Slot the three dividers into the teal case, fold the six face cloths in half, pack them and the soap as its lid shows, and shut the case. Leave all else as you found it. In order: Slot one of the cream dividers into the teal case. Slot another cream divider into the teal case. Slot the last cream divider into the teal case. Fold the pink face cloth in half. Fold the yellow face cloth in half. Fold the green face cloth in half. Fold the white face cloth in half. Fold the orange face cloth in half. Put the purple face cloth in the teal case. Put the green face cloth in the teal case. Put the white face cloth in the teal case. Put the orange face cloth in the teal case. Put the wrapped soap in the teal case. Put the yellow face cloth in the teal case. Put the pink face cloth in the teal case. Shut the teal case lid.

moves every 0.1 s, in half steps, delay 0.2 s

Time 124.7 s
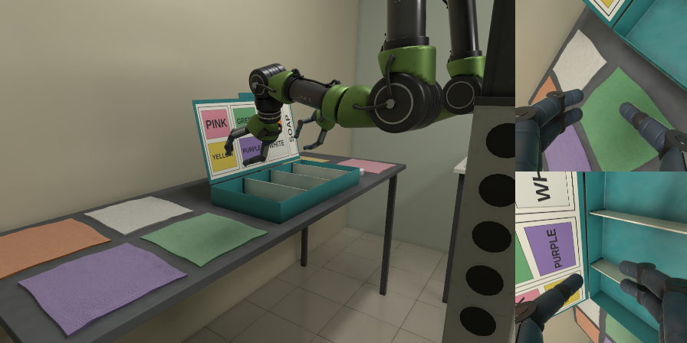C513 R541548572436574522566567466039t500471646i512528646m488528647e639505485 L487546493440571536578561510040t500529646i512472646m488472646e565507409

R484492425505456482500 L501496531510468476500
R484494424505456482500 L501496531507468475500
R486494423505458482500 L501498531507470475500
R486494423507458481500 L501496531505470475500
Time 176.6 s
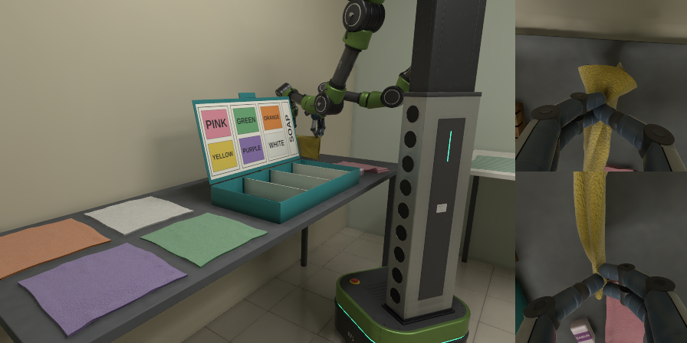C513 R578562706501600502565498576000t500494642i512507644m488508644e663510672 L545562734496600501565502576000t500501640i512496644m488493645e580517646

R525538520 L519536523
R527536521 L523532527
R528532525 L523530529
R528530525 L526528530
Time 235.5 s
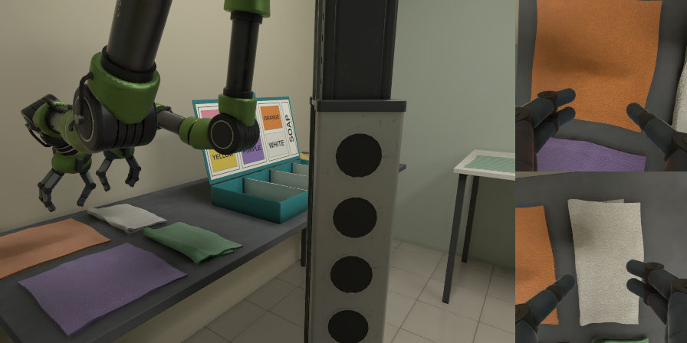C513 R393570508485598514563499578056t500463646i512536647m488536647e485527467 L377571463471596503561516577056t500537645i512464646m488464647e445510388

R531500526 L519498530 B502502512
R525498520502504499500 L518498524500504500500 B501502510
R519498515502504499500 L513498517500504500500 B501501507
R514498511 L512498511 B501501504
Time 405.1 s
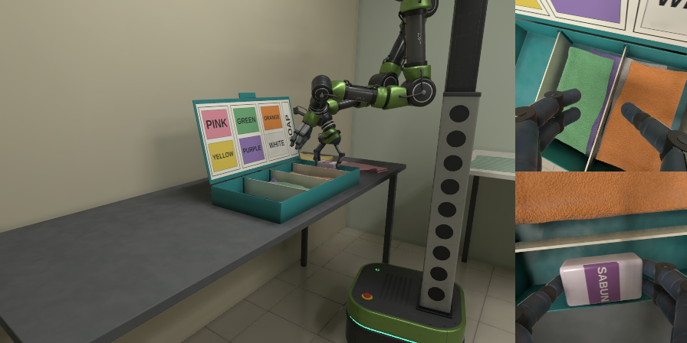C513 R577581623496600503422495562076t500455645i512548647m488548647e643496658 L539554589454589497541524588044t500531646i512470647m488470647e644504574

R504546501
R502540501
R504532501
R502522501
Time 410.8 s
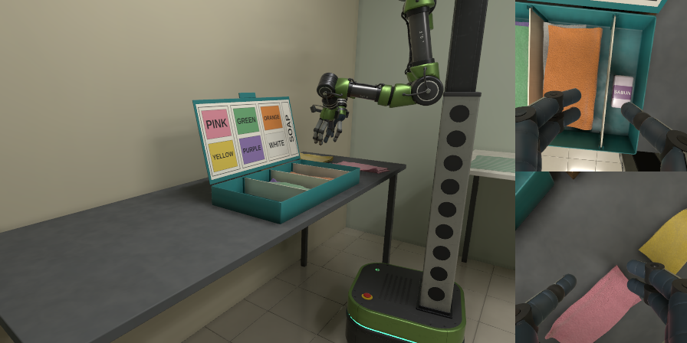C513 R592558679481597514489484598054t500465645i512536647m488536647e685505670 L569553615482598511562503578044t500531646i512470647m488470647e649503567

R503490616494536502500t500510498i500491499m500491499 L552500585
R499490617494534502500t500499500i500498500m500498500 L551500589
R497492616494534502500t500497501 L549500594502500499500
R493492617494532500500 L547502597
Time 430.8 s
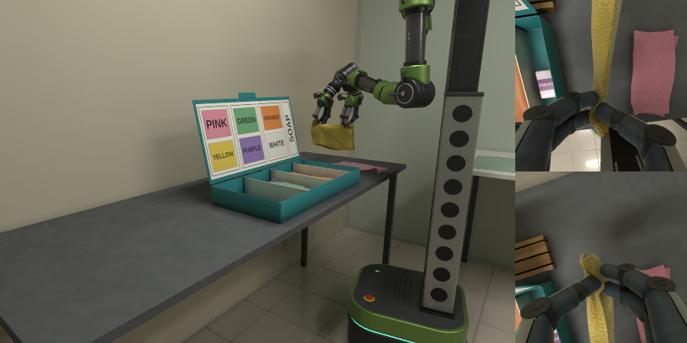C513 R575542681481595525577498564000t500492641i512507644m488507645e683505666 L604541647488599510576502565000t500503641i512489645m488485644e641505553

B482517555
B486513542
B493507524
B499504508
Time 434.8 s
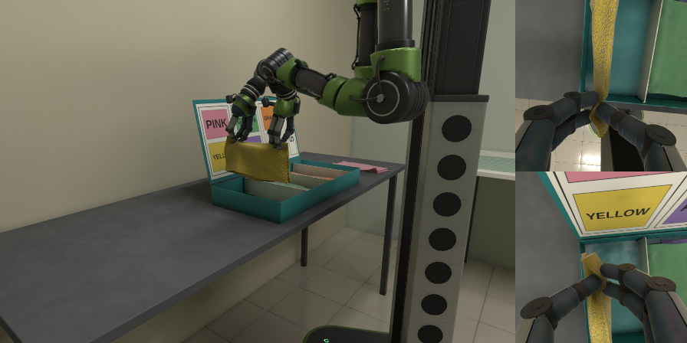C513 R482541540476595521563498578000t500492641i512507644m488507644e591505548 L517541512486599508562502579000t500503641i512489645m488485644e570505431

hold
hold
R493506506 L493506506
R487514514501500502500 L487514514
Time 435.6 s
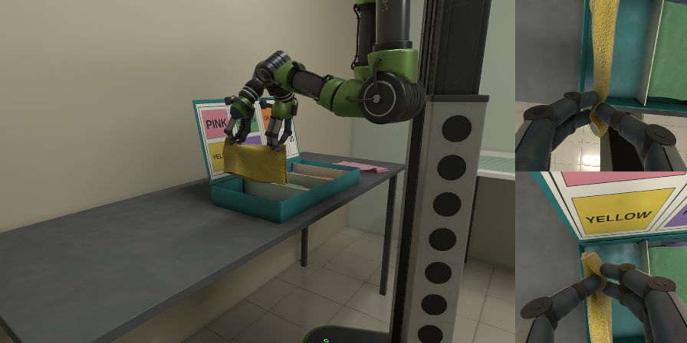C513 R480544543475594522563499578000t500492641i512507644m488507644e590506548 L515544515487599508562502579000t500503641i512489645m488485644e567505433

R494552493 L496554493
R492544488 L494546485
R489538484 L490540482
R489538483 L490538482
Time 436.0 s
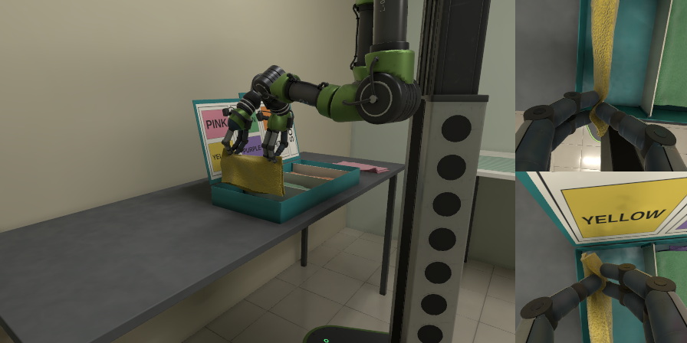C513 R478553543474594523563498578000t500492641i512507644m488507644e590506548 L513553515487599508562502578000t500503641i512489645m488485644e567505433

R489538483 L491538484
R489538484 L492538486
R495538491 L495538489
R499538496 L500540494
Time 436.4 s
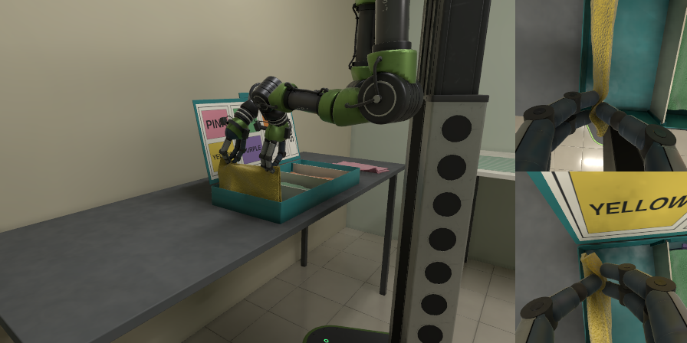C513 R476561540474594523563498578000t500492641i512507644m488507644e587506548 L511561512487599509562502578000t500503641i512489645m488485644e568505433

R506538505 L505538503
R512536511 L512536511
R516534518 L515534516
R516534520 L518534520
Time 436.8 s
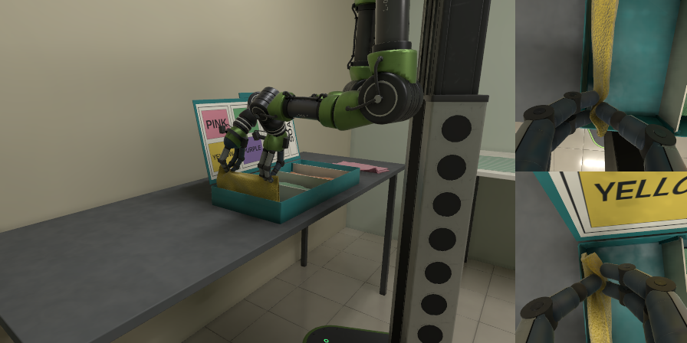C513 R475568540474594523563498578000t500492641i512507644m488507644e587506548 L510568512487599509562502578000t500503641i512489645m488485644e568505433

R519532522 L518532520
R519532522 L521532521
R521530523 L521530523
R521530523 L524528524
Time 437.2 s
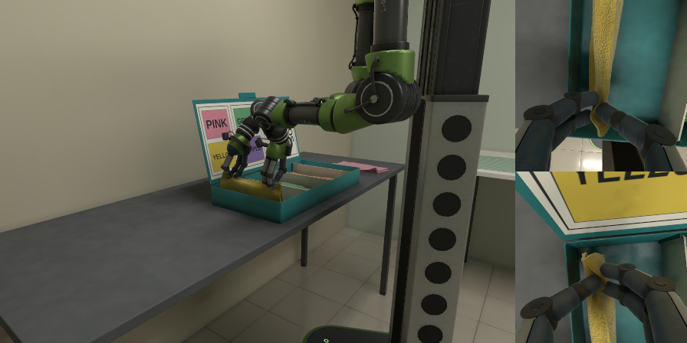C513 R478574543474594523563498578000t500492641i512507644m488507644e589506548 L513574515487599508563502578000t500503641i512489645m488485644e567505434

R522528525 L524528524
R520528525 L524528524
R522528525 L522528525
R522528525 L522526525
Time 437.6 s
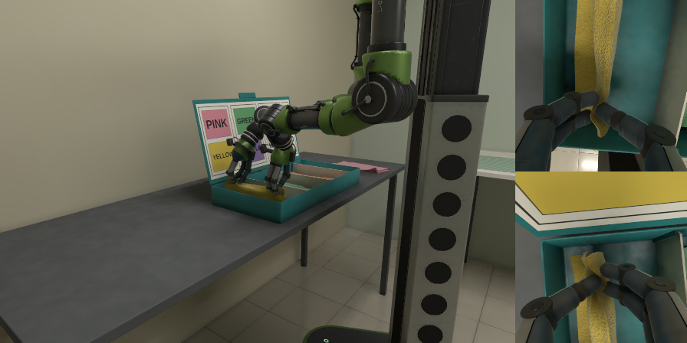C513 R481579548474594523563499578000t500492641i512507644m488507644e591505548 L517579519486599508562502578000t500503641i512489645m488485644e565505435

R522526525 L522526525
R522526525 L524526524
R522526525 L524526524
R520526525 L521526523
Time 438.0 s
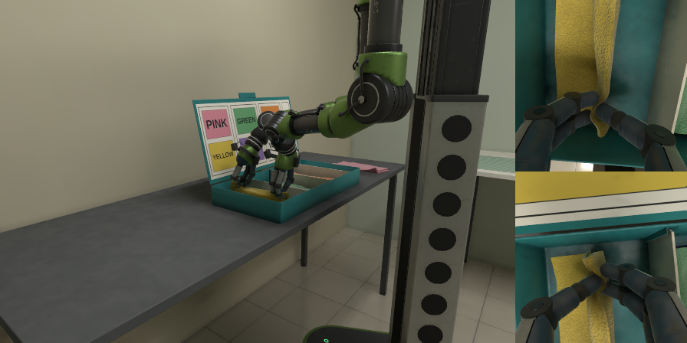C513 R485584552474594522563499578000t500492641i512507644m488507644e593505547 L520584524486599508562502578000t500503641i512489645m488485644e563506437

R516522520 L518522520
R515518514 L514518513
R509508508 L509508508
hold
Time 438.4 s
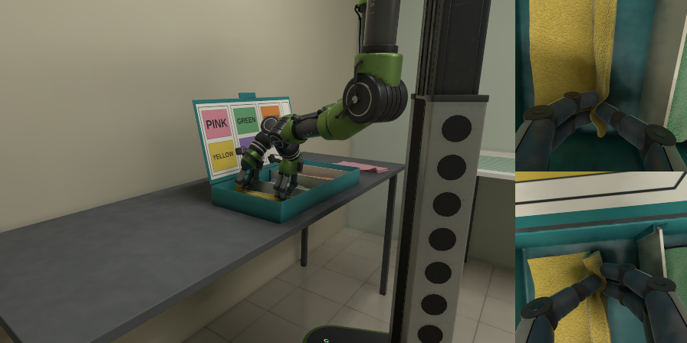C513 R488589556474594522563499578000t500492641i512507644m488507644e594505547 L523589528486599508562502578000t500503641i512489645m488485644e562506440

hold
R502500499
hold
Li500521490
Rt500513494i500489495m500490495 Lt500489494i500514494m500510497
R502496499t500498501i500503500m500504500 Lt500506502i500500499m500500501
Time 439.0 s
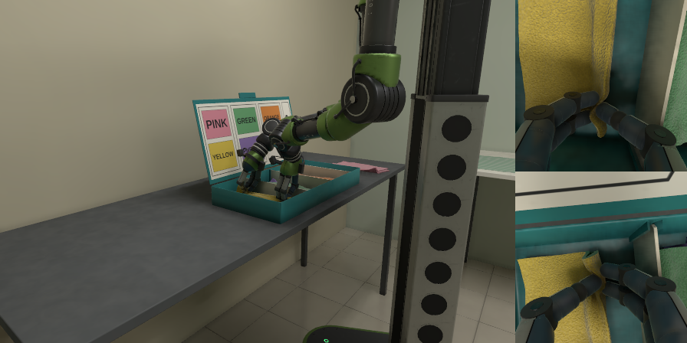C513 R489590557474594523563498578000t500492641i512507644m488507644e594505546 L524589529487599509562502578000t500503641i512489645m488485644e561506440

Rt500486504i500513502m500514502 L504496499t500519504i500490501m500493502
R502494499t500484504i500515502m500515502 Lt500521504i500488501m500492502
R502494499t500486503m500514502 L502494499t500517504i500489502
R504492501t500494501i500505501m500513501 L502492501t500512502i500495501m500497501
R504490501t500499500m500511501 L503488503t500510501
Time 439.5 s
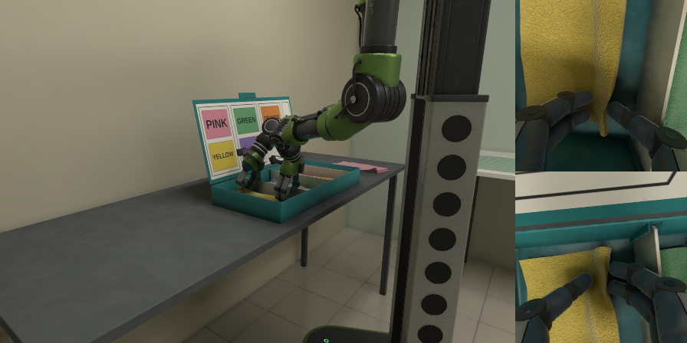C513 R488589556474594523563498578024t500478646i512521646m488517646e594505546 L524589528487599509562501578023t500519644i512479646m488479646e562506439

R505486503m500510501 L503484503t500507501
R507482502 L505480503
R507476502t500496500i500504500m500513501 L504476501t500509501i500495500m500495500
R506468500t500493500i500508500m500518500 L504466501t500512500i500492500m500492500
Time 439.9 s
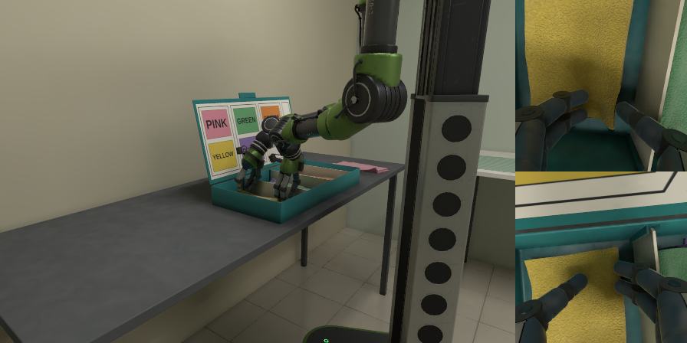C513 R488587557474594523563498578029t500476646i512522647m488522646e595505546 L524587528487599509562501578032t500527646i512478647m488478647e562506439

R506458498t500493500m500518500 L506458498
R510450497m500517500 L505450496t500505499
R512446499m500508500 L510446497t500497500
R523438508498500499500m500495500 L520440504t500494500
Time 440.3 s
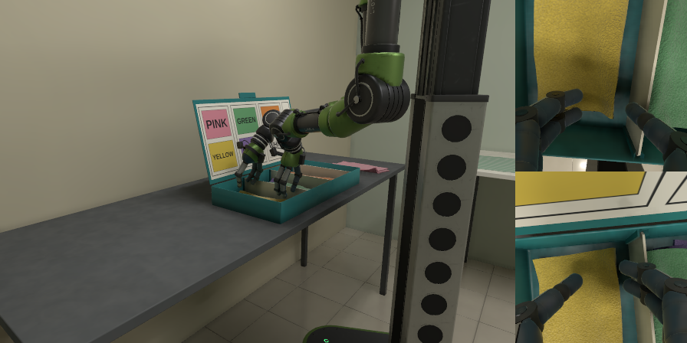C513 R489580557474594523563498578047t500469646i512529647m488538647e597505546 L524580528487599509563502578050t500538646i512470647m488470647e563506437

R537434520497500497500m500491500 L533434513
R552438535496500495500m500491500 L547438524498500499500
R560446541496500495500 L552446528
R555462538496500495500 L548462529
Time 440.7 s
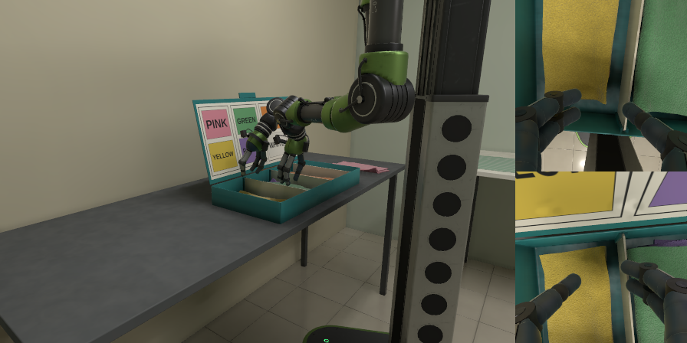C513 R493571559475594521563499578046t500469646i512530647m488534647e601504545 L528571530486599509562502578045t500532646i512470647m488470647e564505435

R543474531 L538474522499500498500
R525486520499500496500 L522488512
L510494505
hold
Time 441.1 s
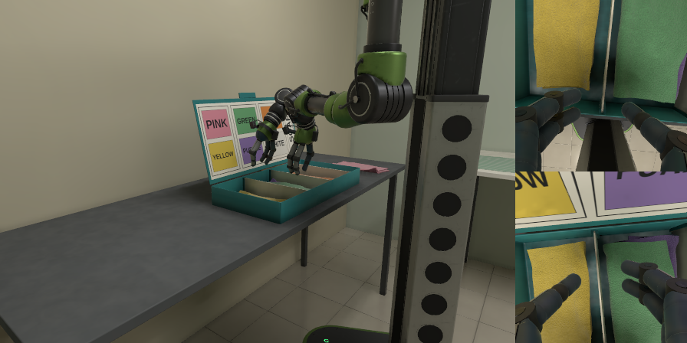C513 R502564565477595519562499578044t500469646i512530647m488530647e607503540 L536564534487599507562502578045t500532646i512470647m488470647e563506436

hold
hold
hold
B498497500
B496491500
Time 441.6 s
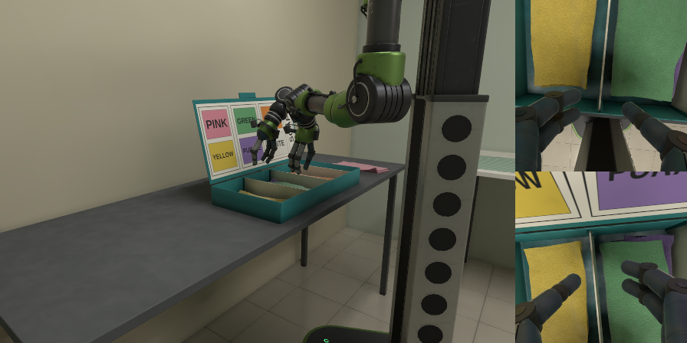C513 R503564566478596519562498578044t500469646i512530647m488530647e607503540 L536564535488599507562502578045t500532646i512470647m488470647e563506436

B492484500
B489477500
B486471500
B483465500
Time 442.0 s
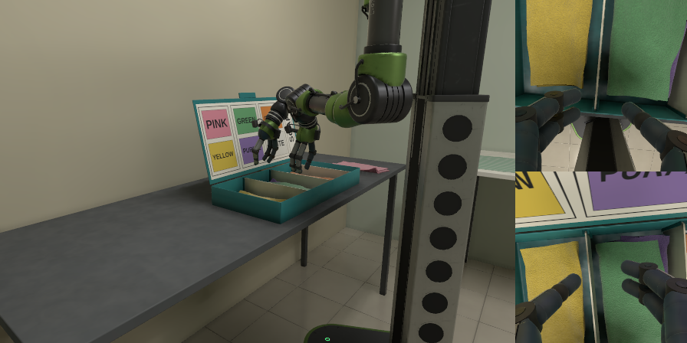C513 R505564569479596520563498578044t500469646i512530647m488530647e611503545 L539564538488599508562501578045t500532646i512470647m488470647e567506441

B480460500
B478455500
B476450500
B473446500
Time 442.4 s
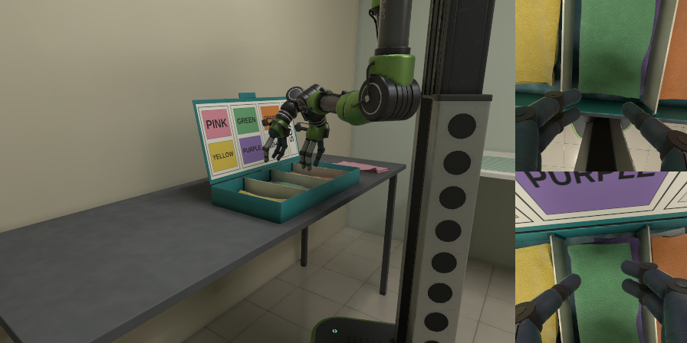C513 R517564583478596519563498578044t500469646i512530647m488530647e623503560 L550564552488599508563502578045t500532646i512470647m488470647e579506456

B471442500
B470439500
B469437500
B468435500
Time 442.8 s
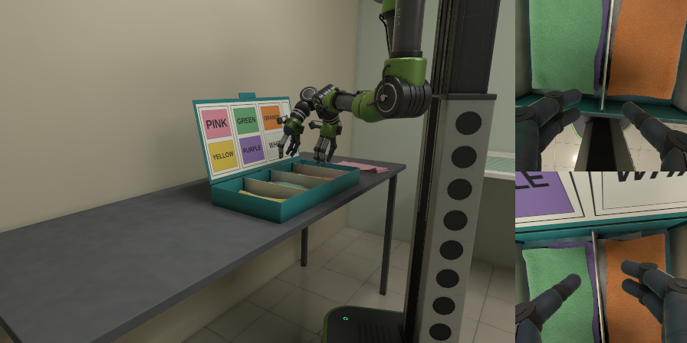C513 R533564603478596519563498578044t500469646i512530647m488530647e640503581 L566564572488599508562502578045t500532646i512470647m488470647e596506477

B468434500
B468434500
B468435500
B468435500
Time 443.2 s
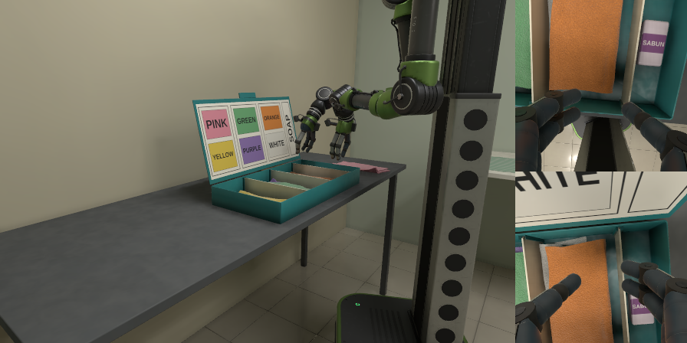C513 R553564628478596519563498578044t500469646i512530647m488530647e659503605 L586564597488599507562502578045t500532646i512470647m488470647e615506501

B469437500
B470439500
B472442500
B474446500
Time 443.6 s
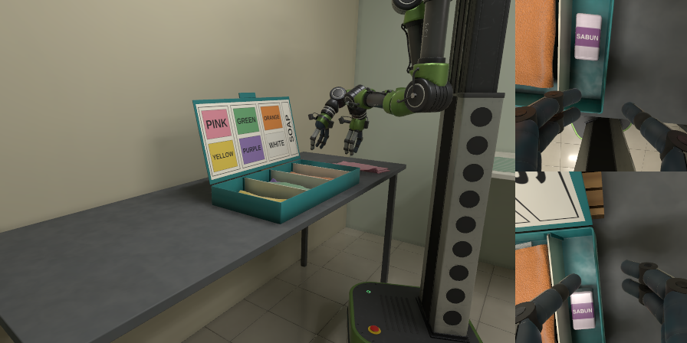C513 R569564649478596519563499578044t500469646i512530647m488530647e674503623 L603564618488599507562502578045t500532646i512470647m488470647e629506519

B476451500
B478455500
B480460500
B483466500
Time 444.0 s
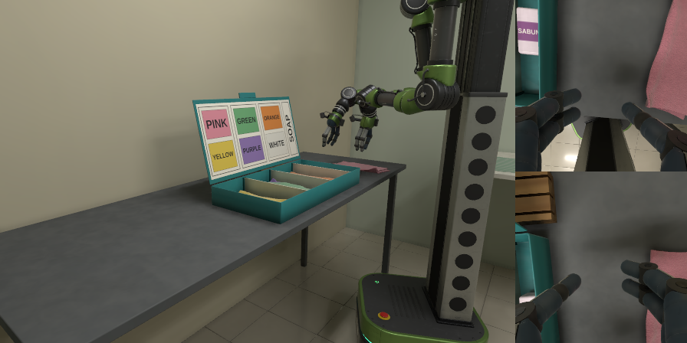C513 R587564671478596519563499578044t500469646i512530647m488530647e693503648 L621564640488599507562502578045t500532646i512470647m488470647e649506543

B486472500
B489478500
B492484500
B496491500
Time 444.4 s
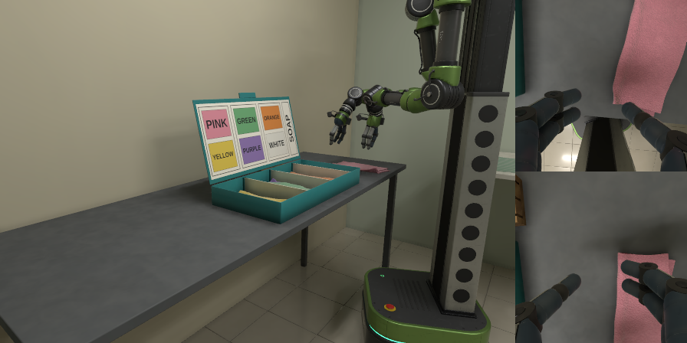C513 R597564683478596519563499578044t500469646i512530647m488530647e702503659 L631564652487599507562502578045t500532646i512470647m488470647e658506554

hold
L499500496
hold
hold
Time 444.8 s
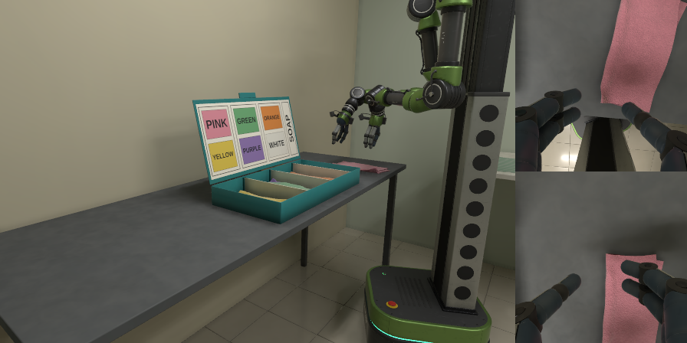C513 R600564686478596519563499578044t500469646i512530647m488530647e704503661 L633564655488599507562502578045t500532646i512470647m488470647e659506556

hold
hold
R506510505496500495500 L504512501498500499500
R506526507491500490500 L504526499496500495500
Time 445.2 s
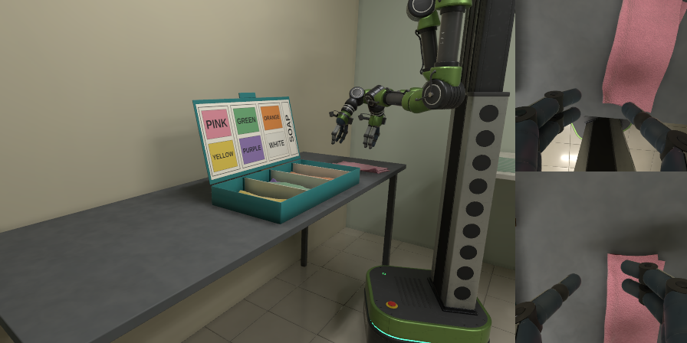C513 R599564686478596519563498578044t500469646i512530647m488530647e703503660 L633564655488599508562502578045t500532646i512470647m488470647e659506556

R510552512484500482500 L504552499493500492500
R511570516481502477500 L504572501493500490500
R510580514483502478500 L504582501493500492500
R510578512489502484500 L504578501496500493500
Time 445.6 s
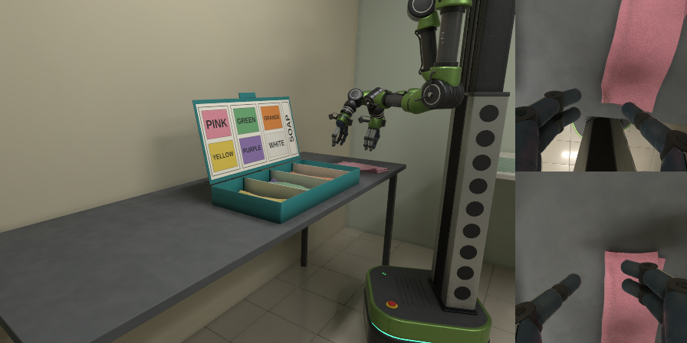C513 R601570687485598513562499578044t500469646i512530647m488530647e698504661 L633570655491599505563502578045t500532646i512470647m488470647e658506559

R506570505493500492500 L504568501
R504560501 L503562497
R504556499 L503558497
R503554497 L501554498
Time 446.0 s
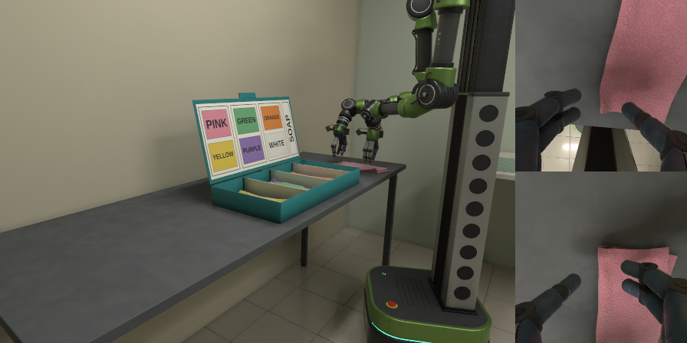C513 R602583689494600506563499578044t500469646i512530647m488530647e691505664 L634583655495600502563502578045t500532646i512470647m488470647e657506563

R502546499 L501546498
R502536499 L502536499
R500524500 L502524499
R501514498 L502516499
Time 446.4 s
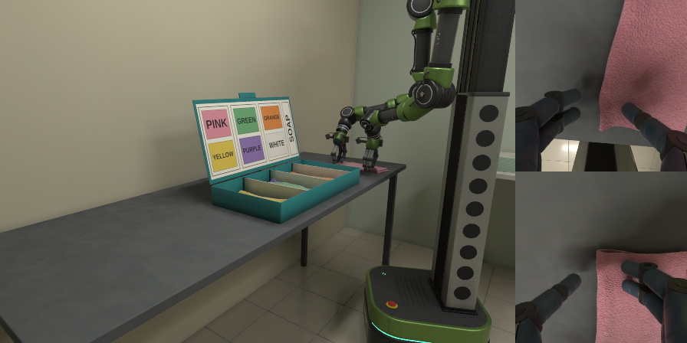C513 R602593689495600506563499578044t500469646i512530647m488530647e689505665 L634593655495600502563502578045t500532646i512470647m488470647e656505566

R501508498
hold
L501506498498500501500
Rt500502500i500498500m500498501 Lt500500501i500501500m500501500
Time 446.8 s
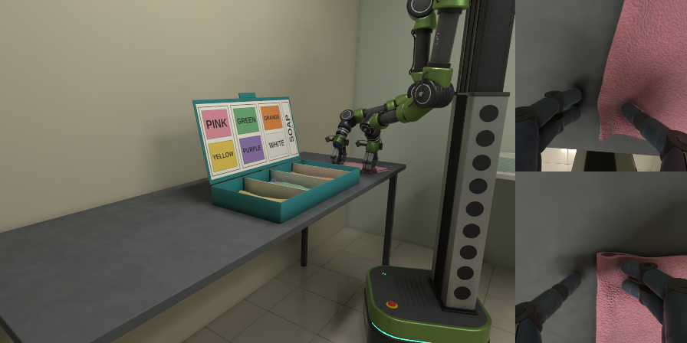C513 R602595689495600507563498578044t500469646i512530647m488530646e688505665 L634595655495600503563501578044t500531645i512470647m488470647e655505566

Rt500506499i500496499m500497500 Lt500496499i500504499m500504499
Rt500502500i500498500m500498501 Lt500499500i500501500m500501500
Rt500506498i500494499m500495499 Lt500494499i500505499m500505499
Rt500498500i500499500m500498501 Lt500500501i500500501m500500501
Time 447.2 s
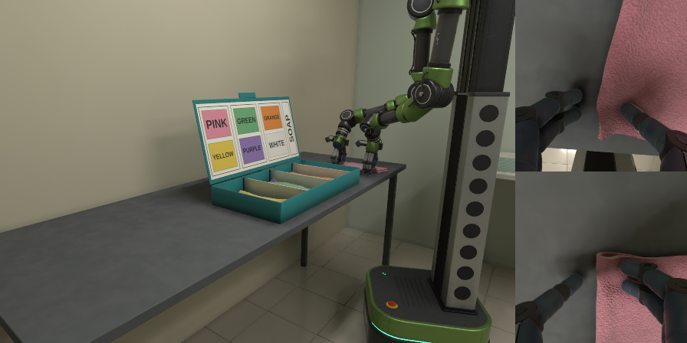C513 R602595689495600507563498578040t500472645i512529646m488530646e688505665 L634595656495600503563501578041t500529645i512472646m488472646e655505566

Rt500500501m500500501 Lt500498500i500502500m500501500
Rt500505499i500496499m500496500 L498504494t500491498i500507499m500507499
Rt500500501i500497501m500498501 Lt500497499i500503499m500503499
Rt500506499i500495500m500495500 Lt500490498i500507498m500508498
Rt500513496i500489498m500488498 Lt500499500i500501500m500501500
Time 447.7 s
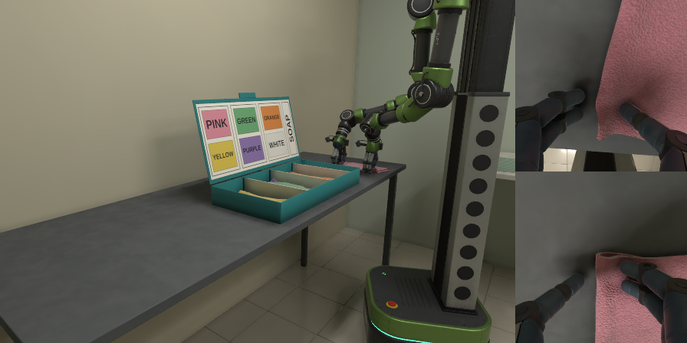C513 R602595689495600507563498578036t500475645i512528646m488529646e688505665 L634595656495600503563501578033t500527644i512476646m488476646e655505567

Rt500500501i500496500m500496501 Lt500492499i500506499m500506499
Rt500505499i500494499m500494500 Lt500498500i500501500m500501500
Rt500492502i500500501m500496501 Lt500491498i500506499m500506499
Rt500500501m500499500 Lt500500501i500500501m500499501
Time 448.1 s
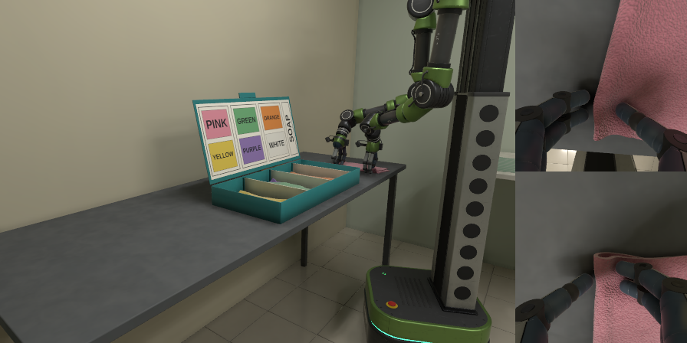C513 R602595689495600507563498578028t500481644i512524646m488528646e688505665 L634595656495600503563501578026t500524644i512481645m488480645e655505567

Rt500505499i500495499m500495499 Lt500493499i500504500m500504500
Rt500500501i500499500m500499500 Lt500496500i500502500m500502500
Rt500509497i500491498m500491499 Lt500485495i500511497m500511497
Rt500497501i500497500m500501501 Lt500478491i500516494m500516494
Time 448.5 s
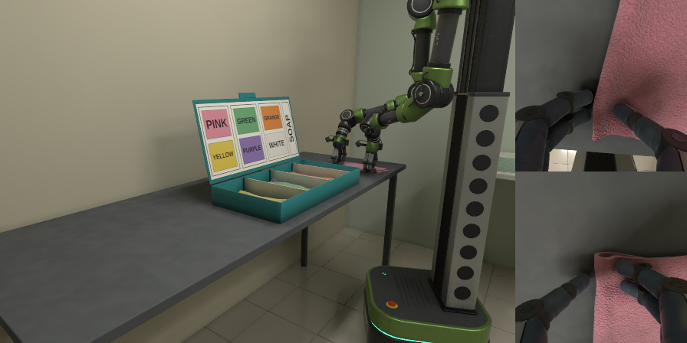C513 R602595689495600507563498578027t500482645i512524646m488528646e688505665 L634595656495600503563501578021t500521644i512483645m488483645e655505567

Rt500506498i500494499m500495500 Lt500484494i500511496m500511496
Rt500513494i500488496m500487497 Lt500496499i500504499m500504499
Rt500498501i500500501m500501501 Lt500500502i500501501m500501501
Rt500502500i500495499m500494499 Lt500502502i500500501m500499501
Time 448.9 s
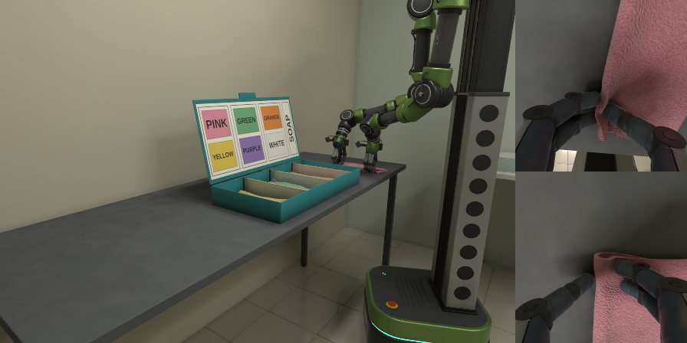C513 R602595689495600507563498578023t500485644i512522646m488528646e688505665 L634595655495600502563502578002t500510641i512491643m488491643e655505567

Rt500506498i500492498m500488498 Lt500503502i500499501m500499501
Rt500518491i500485494m500480495 Lm500499501
Rt500518491i500484494m500478495 Lt500505503i500496501m500496502
Rt500510495i500489496m500482495 Lt500507503i500494501m500494502
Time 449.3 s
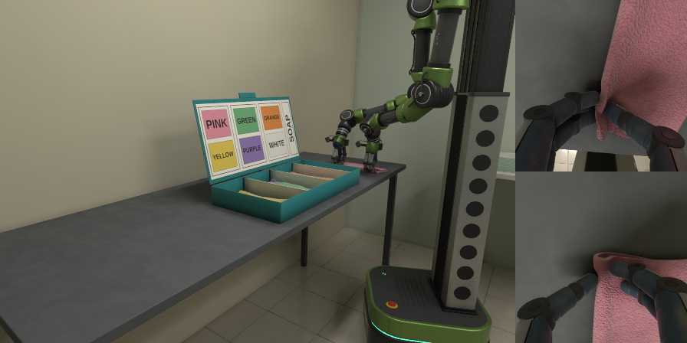C513 R602595689495600507563498578012t500493641i512515645m488528646e688505665 L634595655495600502563502578004t500511642i512490645m488490644e655505566

Rt500504500i500492499m500492499 Lt500508503i500493501m500493501
Rt500500502i500496500m500498501 Lt500508503
Rt500497503i500497500m500500501 Lt500509503
Rt500497502i500498500 Lt500502501i500502499m500503499
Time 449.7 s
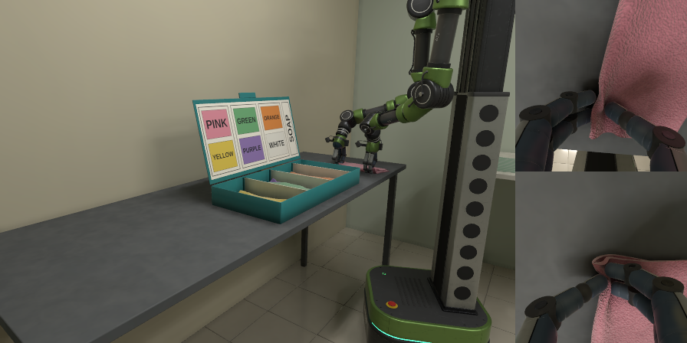C513 R602595689495600507563498578000t500498640i512513644m488516644e688505665 L634595655495600502563502578013t500513643i512484646m488483646e655505566

Rt500493503i500500501m500499501 Lt500496499i500507498m500508498
Rt500489503i500502501m500499502 Lt500490496i500511497m500512497
Rt500489503i500503501 Lt500489495i500511496m500511496
Rt500491502i500504501m500499502 Lt500492497i500506498m500506498
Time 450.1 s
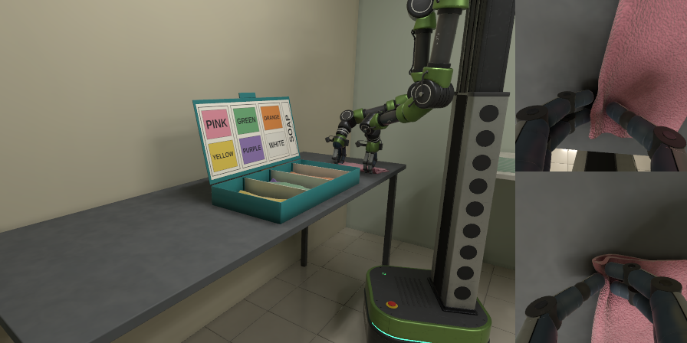C513 R602595689495600507563498578005t500493643i512513645m488517644e688505665 L634595655495600502563502578009t500513644i512486645m488487645e655505566

Rt500496501i500505502m500500502 Lt500497500i500502500m500502500
Rt500500501i500503501m500502501 Lt500494498i500504499m500504499
Rt500510497i500495499m500496499 Lt500493498i500505499m500505499
Rt500502500i500500501m500498501 Lt500495498
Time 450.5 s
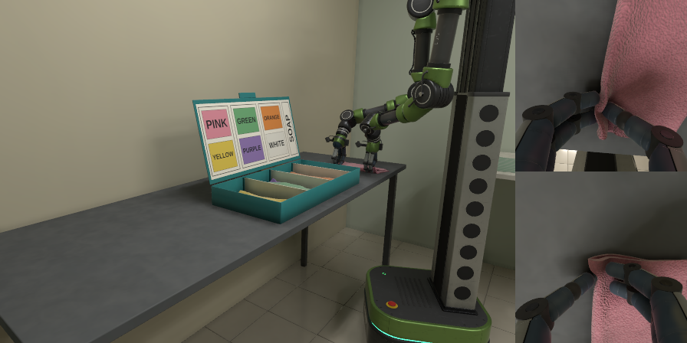C513 R602595689495600507563498578015t500483645i512514646m488516646e688505665 L634595655495600502563502578003t500510643i512490645m488490645e655505567

Rt500506497i500496499m500496499 Lt500497499i500503499m500503499
Rt500514493i500488495m500487496 Lt500489496i500509497m500509497
Rt500525485i500480490m500479491 Lt500480489i500516492m500516492
Rt500522487i500480491m500479491 Lt500476486i500519490m500519490
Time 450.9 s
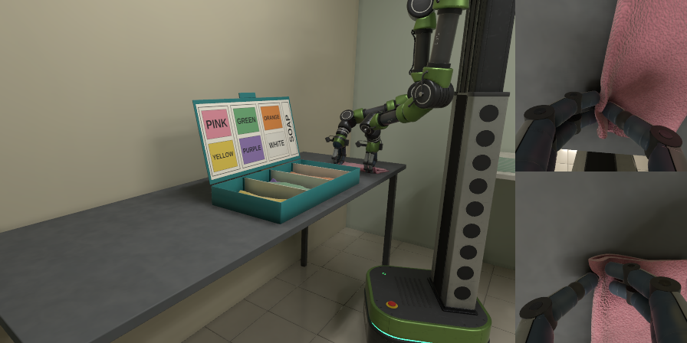C513 R602595689495600507563498578007t500489643i512512645m488515645e688505665 L634595655495600502563502578002t500510643i512490645m488490645e655505567

Lm500519491
Lm500519491
hold
Rm500481492
hold
R499500496 L499498498
R499494496 L499494498
R499484496 L499484498
R499474496 L501474498
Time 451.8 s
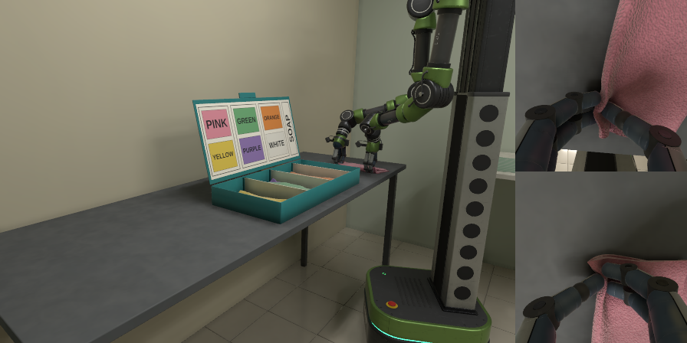C513 R602595689495600507563498578000t500495641i512509644m488511644e688505665 L634595655495600502563502578000t500508642i512491644m488492644e655505566

R501466498 L501466498
R502462499i500481491m500482492 L502462499
R502456499 L502456499
R502450499501500502500 L502450499
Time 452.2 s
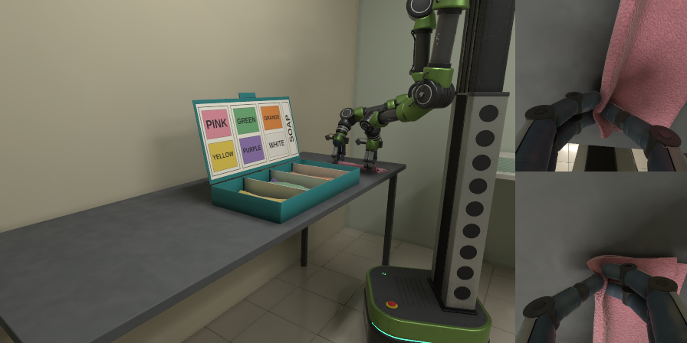C513 R602591689494600506563499578000t500495641i512509644m488510644e690505664 L634591655495600502563502578000t500508642i512491644m488492644e656506564

R502444499502500501500m500482491 L502444499
R501440498503500503500t500520488 L500442500501500502500
R501440498503500503500 L500440500
R501440498504500505500 L502440499501500502500
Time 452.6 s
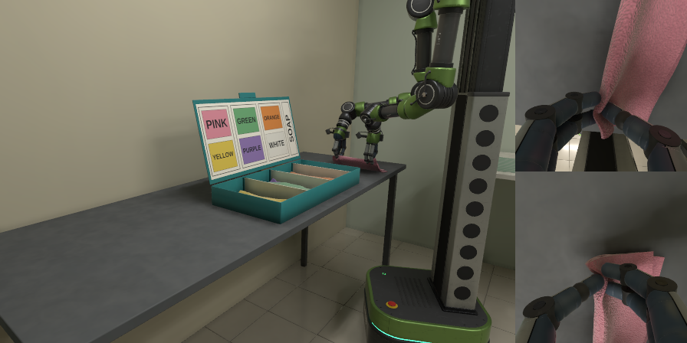C513 R602582689494600507563499578000t500495641i512509645m488510644e693505663 L634582655495600502563502578000t500508642i512491644m488492644e657506562

R500440500504500505500 L502440499503500503500
R502440499506500505500 L502440499
R500440500506500507500 L499440498
R499438498506500507500 L498438499501500504500
